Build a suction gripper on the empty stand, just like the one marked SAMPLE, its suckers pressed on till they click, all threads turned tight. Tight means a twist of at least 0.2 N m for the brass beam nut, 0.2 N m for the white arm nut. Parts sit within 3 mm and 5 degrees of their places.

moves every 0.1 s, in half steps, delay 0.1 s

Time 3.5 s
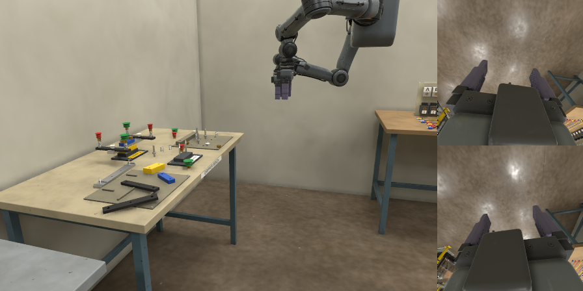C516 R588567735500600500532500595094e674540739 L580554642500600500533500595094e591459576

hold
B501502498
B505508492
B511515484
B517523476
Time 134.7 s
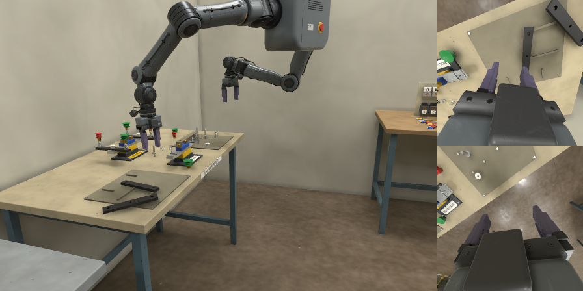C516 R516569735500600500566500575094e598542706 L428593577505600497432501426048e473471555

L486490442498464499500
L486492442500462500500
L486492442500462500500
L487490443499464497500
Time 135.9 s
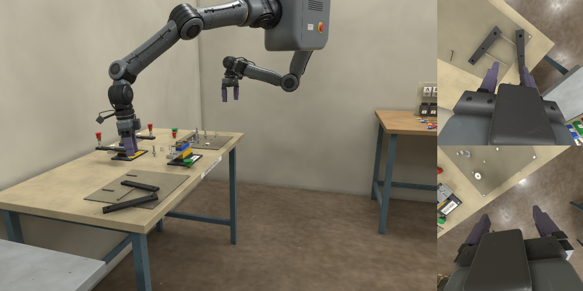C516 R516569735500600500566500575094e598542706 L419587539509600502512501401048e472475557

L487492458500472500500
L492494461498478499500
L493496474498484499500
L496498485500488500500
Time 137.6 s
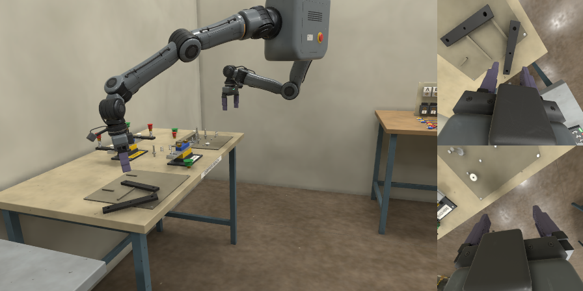C516 R517584735500600500566500575094e598555706 L416600528510599504535500406048e470495562

R498540499e500540500 L498538499e501540498
R500540500e500540500 L500540500e500540500
R500540500e500540500 L500542500e500540500
R500538500e500540500 L500538500e501538498
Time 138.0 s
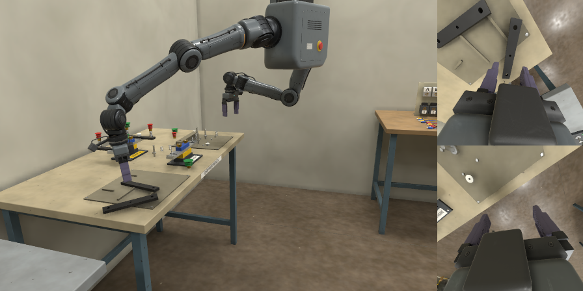C516 R516593735500600500566500575094e598564706 L416609528510599504535500406048e470504562

R500540500e500540500 L500538500e501540498
R500538500e500540500 L500538500e501540498
R500538500e500540500 L500540500e500540500
R500540500e500540500 L500540500e500540500
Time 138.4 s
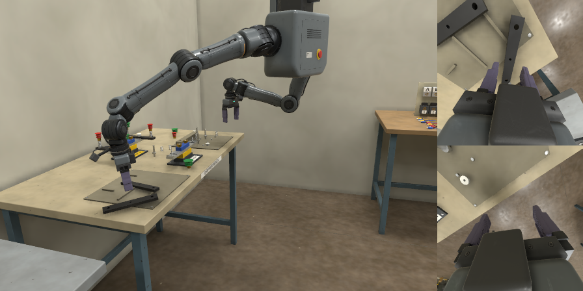C516 R516602735500600500566500575094e598573706 L416618528510599504535500406048e470513562

R500540500e500540500 L500540500e500540500
R500536500e500540500 L500536500e501536498
R500528500e497540501 L500528500e502528494
R500516500e497526501 L500516500e502516494
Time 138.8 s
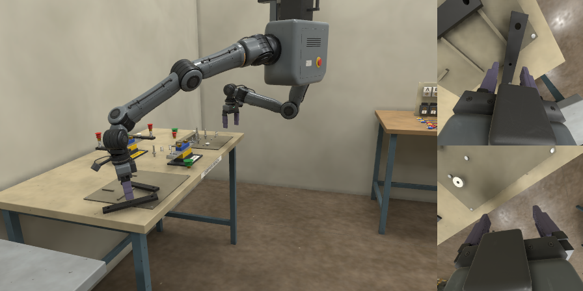C516 R517610735500600500566500575094e598582706 L416625529510599504535501406048e470520561

Le501506498
hold
hold
hold
hold
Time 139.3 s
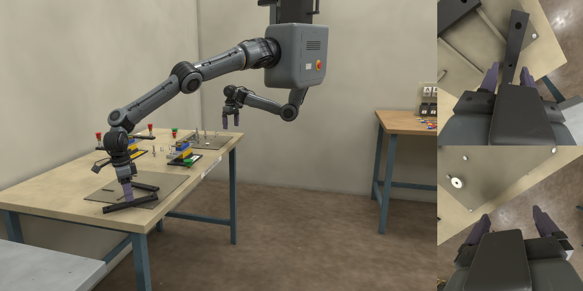C516 R516610735500600500566500575094e598583706 L416626528510599504535500406048e471521561

L500506500505498503500
L503510499510498507500
L504516498513498509500
L503518499512498508500
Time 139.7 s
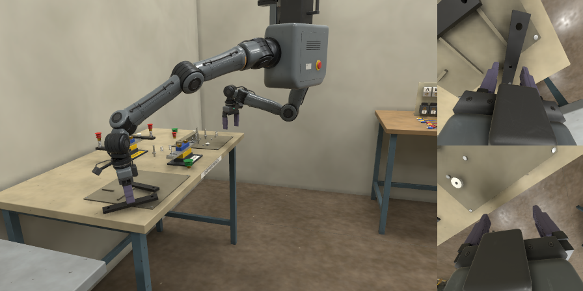C516 R517610735500600500566500575094e598583706 L416628528506599511536508407048e473521558

L501520503507498504500
L498518503
L501512503502500501500
hold
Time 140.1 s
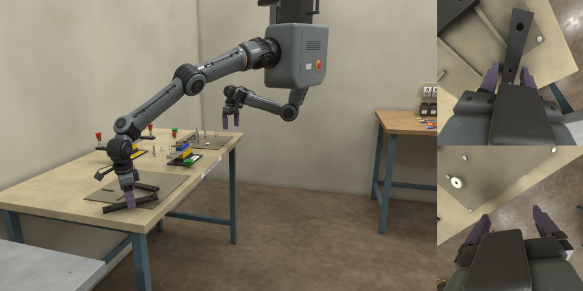C516 R517610735500600500566500575094e598583706 L416632529504599514536512408048e474523557

hold
L500500500500500500468
hold
hold
hold
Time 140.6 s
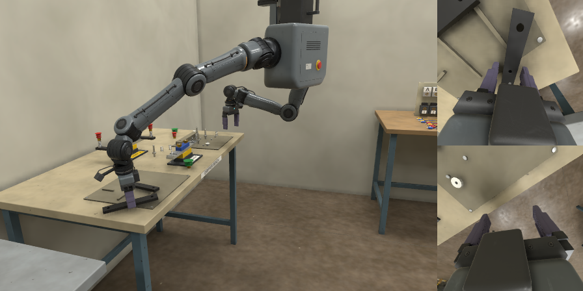C516 R516610735500600500566500575094e598583706 L416632529503599514536512408043e474523557

hold
hold
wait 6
R500498500 L500498500
R500488500e500488500 L500488500e499490502
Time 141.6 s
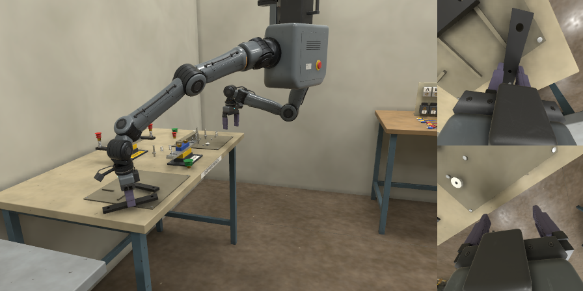C516 R517610735500600500566500575094e598583706 L416632529504599514536512408029e474523557

R500474500e500474500 L498476499e499478502
R497464501e500462500 L498464499e499464502
R498456499e498458499 L500454500e499454497
R500446500e497458501 L500444500e500444493
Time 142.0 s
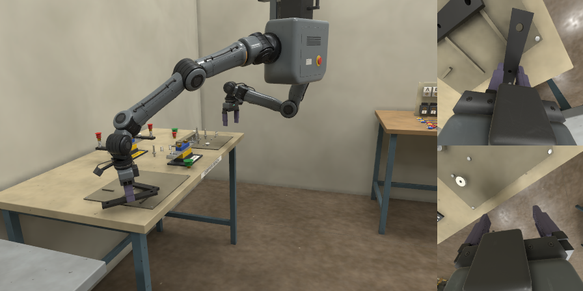C516 R516602735500600500566500575094e597576706 L416624529504599514536512408029e474515557

R500450500e497460501 L500448500e501450496
R500458500e499460502 L498456499e500460500
R500464500e502460501 L502464501e498464503
R500460500e500458500 L500460500e500458500
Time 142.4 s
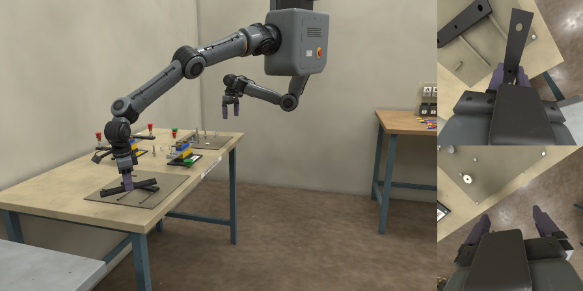C516 R517591735500600500566500575094e597567706 L416613529504599514536512408029e474505556

R500460500e500458500 L498460499e500460500
R498462499e500460500 L498460499e499462502
R500462500e500460500 L502462501e500462500
R500458500e500460500 L500458500e501458498
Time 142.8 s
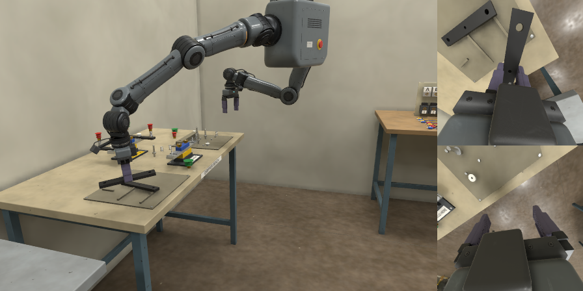C516 R516583735500600500566500575094e597558706 L416605529504599514536512408029e474497557

R500460500e500460500 L501458498e500460500
R500460500e500460500 L500460500e500460500
R500460500e500460500 L500460500e500458500
R500462500e500460500 L497460501e499460502
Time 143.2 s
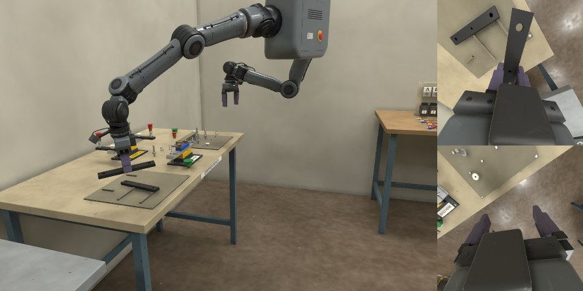C516 R517574735500600500566500575094e597549706 L416596529504599514536512408029e474487556

R500470500e503460499 L500468500e499470504
R500482500e504470498 L502482501e500482507
hold
hold
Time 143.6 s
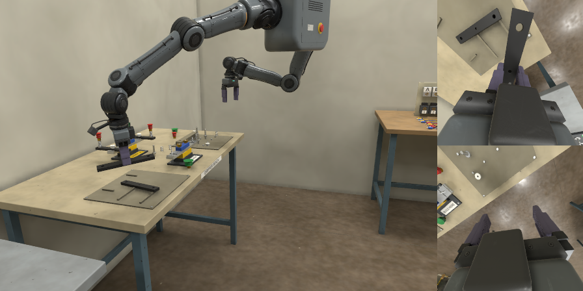C516 R516570735500600500566500575094e598542706 L416592529504599514536512408029e474483557

L498498499
hold
hold
L502500508500502500500
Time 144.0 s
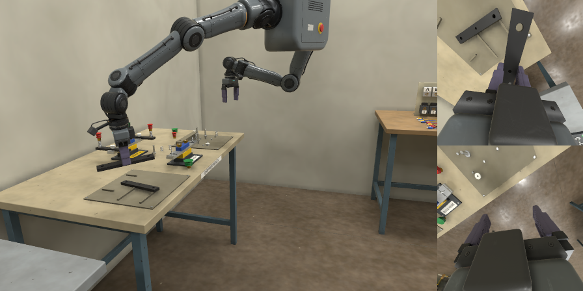C516 R516570735500600500566500575094e598543706 L416591529504599514536512408029e474483557

L504502522500504500500
L509504540499508502500
L513508557497512501500
L518510577497514501500
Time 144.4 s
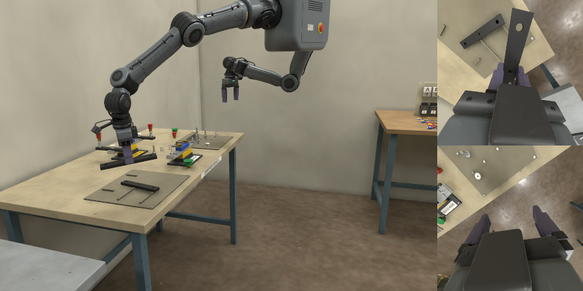C516 R516570735500600500566500575094e598543706 L418593537504599513531511405029e475478554

L521512594497516501500
L522514597496518502500
L521514598498520503500
L523514599499520502500
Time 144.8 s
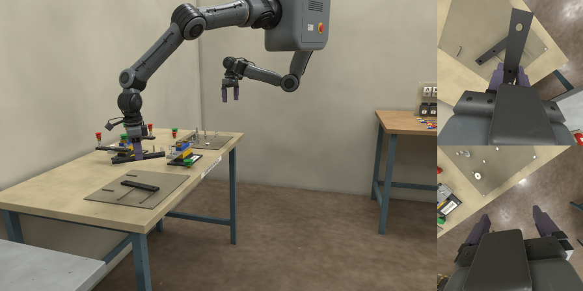C516 R516570735500600500566500575094e598543706 L424596561503600509515509402029e476473552

L523514599497518501500
L520514600497518501500
L520514600498520503500
L524514598496520502500
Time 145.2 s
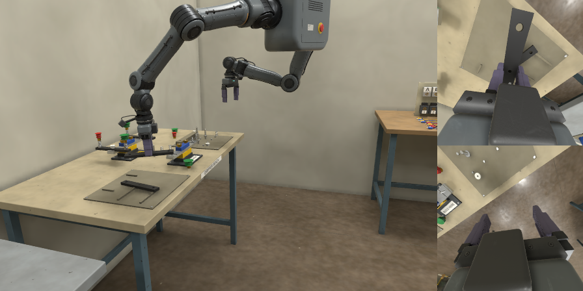C516 R516570735500600500566500575094e598543706 L428599580503600507502507400029e474475555

L524516598496518502500
L520514600496518502500e476516539
L521514598497518501500
L520514600499518502500
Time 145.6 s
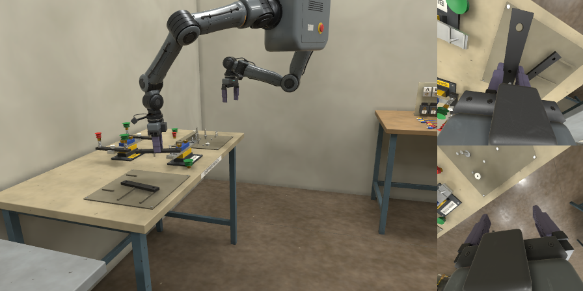C516 R516570735500600500566500575094e598543706 L433602601502600504488504401029e469479563

L524514598498518503500
L521512594496518502500
L518512589496518502500
L515510575497514501500
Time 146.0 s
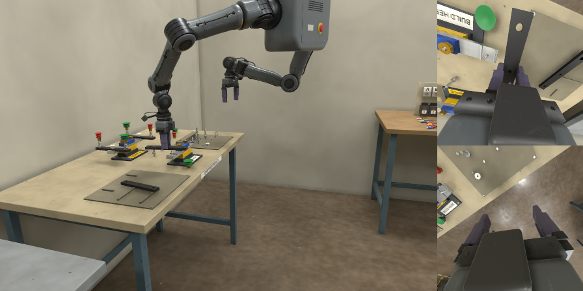C516 R516570735500600500566500575094e598543706 L438606622501600501475501403029e465485575

L515508560499512502500
L511506541499508502500
L507504526499506502500
L501502513
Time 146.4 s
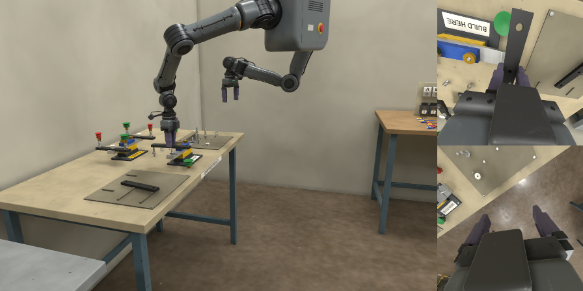C516 R516570735500600500566500575094e598543706 L441607632500600500468500405029e463488582

hold
hold
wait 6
L500502500
L502506501
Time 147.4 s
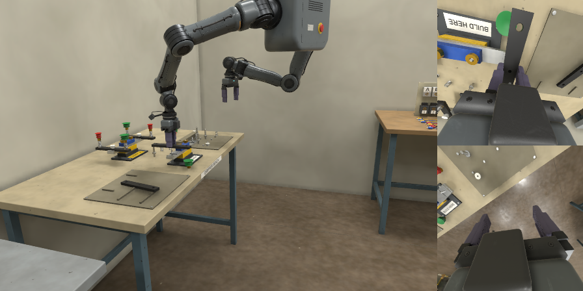C516 R516570735500600500566500575094e598543706 L441607632499600500468500405029e463488582

L502510501
L500510500
L500510500
L500510500
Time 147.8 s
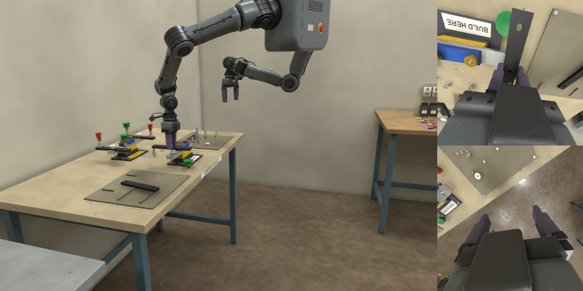C516 R516570735500600500566500575094e598543706 L441610633499600500468500405029e463489583

L500510500
L500510500
L500510500e498498506
L500510500
